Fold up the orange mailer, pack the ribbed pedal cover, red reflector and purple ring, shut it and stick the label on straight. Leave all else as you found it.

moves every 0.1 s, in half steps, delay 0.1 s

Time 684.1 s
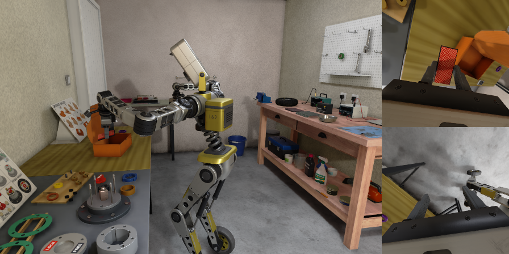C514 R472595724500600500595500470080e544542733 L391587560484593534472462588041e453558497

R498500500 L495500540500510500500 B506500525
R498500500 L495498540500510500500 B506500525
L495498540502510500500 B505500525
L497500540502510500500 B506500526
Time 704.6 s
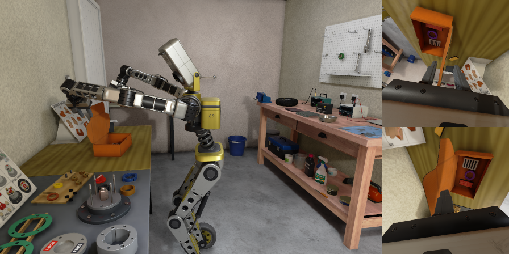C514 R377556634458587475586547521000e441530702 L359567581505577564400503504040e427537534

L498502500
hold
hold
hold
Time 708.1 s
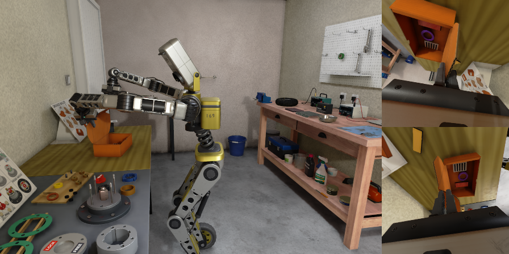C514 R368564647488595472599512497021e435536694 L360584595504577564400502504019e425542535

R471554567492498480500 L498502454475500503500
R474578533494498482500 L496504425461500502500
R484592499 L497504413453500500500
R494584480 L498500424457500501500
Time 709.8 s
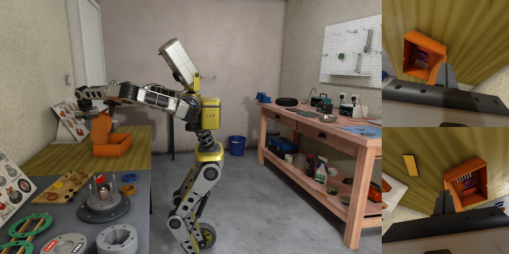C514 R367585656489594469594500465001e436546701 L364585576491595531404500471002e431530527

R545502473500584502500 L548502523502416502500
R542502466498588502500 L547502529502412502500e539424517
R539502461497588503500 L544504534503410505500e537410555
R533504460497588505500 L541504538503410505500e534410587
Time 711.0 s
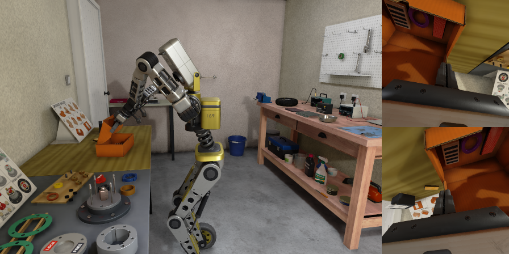C514 R389592641434575504493498400002e442540708 L388592589434575501501502400002e450498547

R524530501504498538500e495508495 L521534496500504537500e442558485
R521536505507494541500e487504483 L517540496497508540500e428582490
R520540504509490543500e477492464 L516542493496510544518e425600498
R514528503508492530500e478482460 L511530496497506530500e445582498
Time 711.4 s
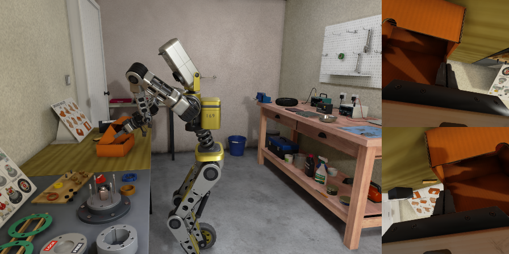C514 R394599642415552503497501400002e441542708 L392600588414552504495500400004e438510544

R506510499503496513500e489486477 L506514499499502512500e475546491
R502502500e497494493 L520508500499498485500e498516461
L548514498497496456500e513508429
L541502480494508445500e542488394
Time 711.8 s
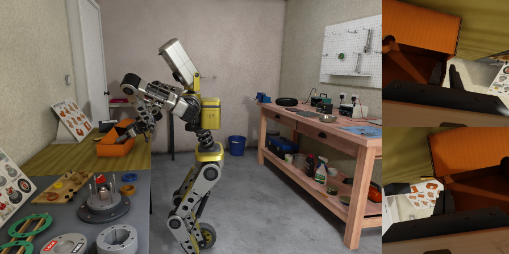C514 R395601642410543502499503400002e438540702 L396603588414551504495499400020e431522541

L515484460493524449500e573470371
L497472446492534453500
L495462458490538461500
L492448482485542474500
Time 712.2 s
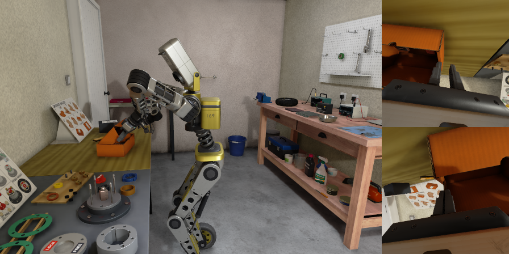C514 R395601642410543502499503400002e438540702 L399599578443581514473498404020e449514514

L491442494480544481500e543466489
L490438498475548482500e520504476
L490438498475552482500e499534469
L493440503475558482540e485534482
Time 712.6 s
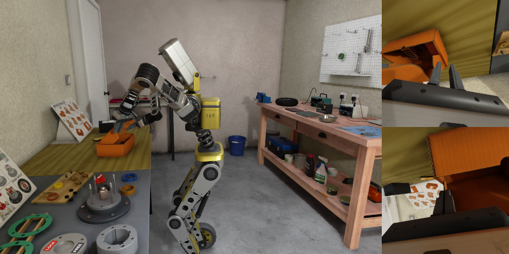C514 R395601642410543502499503400002e438540702 L397587578457589517446490416020e455511511

L494450527479566485540
L494464554482574490538
L493480576487580493500
L495490589493580494500
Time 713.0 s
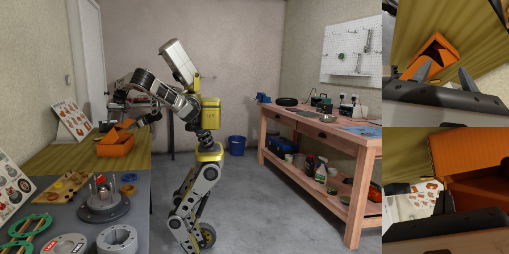C514 R395601642410543502499503400001e438540702 L396577585475595521412487454066e450515512

L497498600495574497500
L497508606496562499500
L501532598498538500500e456512580
L503554579500514500500
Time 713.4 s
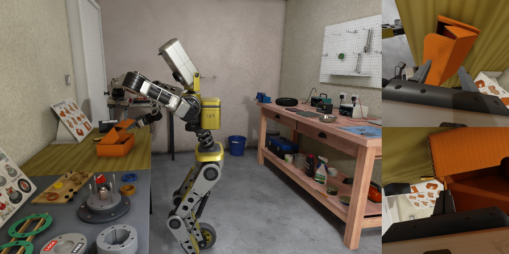C514 R395601642410543502499503400001e438540702 L395578607490596526401489502066e437519527

L503552544
L499538514
L500522502
hold
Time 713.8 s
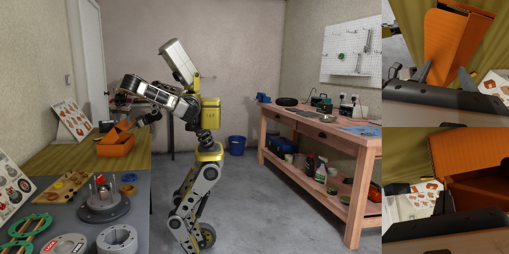C514 R395601642410543502499503400002e438540702 L395587615491596526401489505066e432522537

hold
hold
R500500500500500500518
hold
R500500500
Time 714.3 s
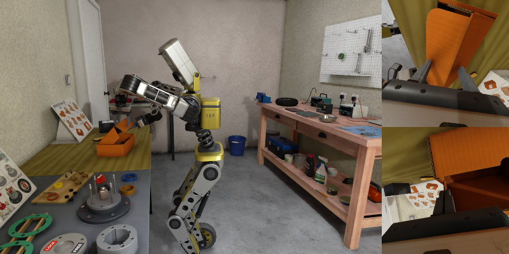C514 R395601642410543502499503400010e438540702 L395588615491596526401489505066e432522537

hold
R504502499499500496500
R529510498496502472500
R551514501494502452500
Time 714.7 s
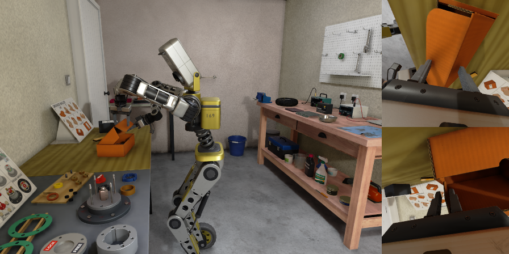C514 R397603642414550502499502400020e439539703 L395588615491596526401489505066e432522537

R540498521500488445500
R514480546503472447500
R494470556501466451500e600454577
R457476540498476454500
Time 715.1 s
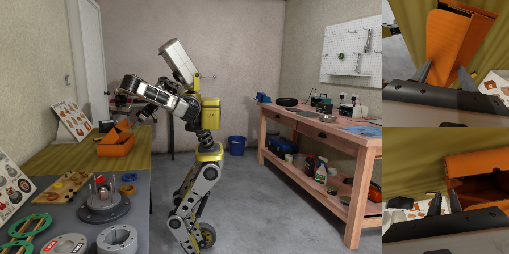C514 R402601649436576494511501401020e450533715 L395588615491596526401489505066e432522536

R417484523495486458500
R399492513493492459500
R402496507490496461500
R406506490483502466500
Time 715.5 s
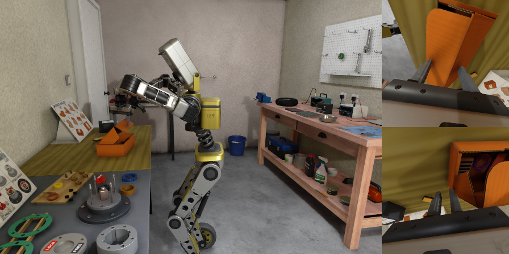C514 R385597653463592485520492402020e453529716 L395588615491596526401489505066e432522537

R406518471474508470540
R409528459471512475540
R414532453470514479540
R435538434475512482517
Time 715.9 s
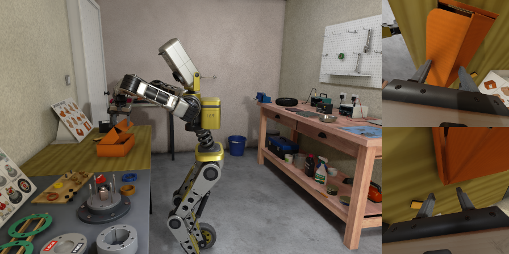C514 R366601647482593469510470405061e439538702 L395588615491596526401489505066e432522537

R464544414484508488500
R489546399491504494500
R502546398
R514540417501502496500
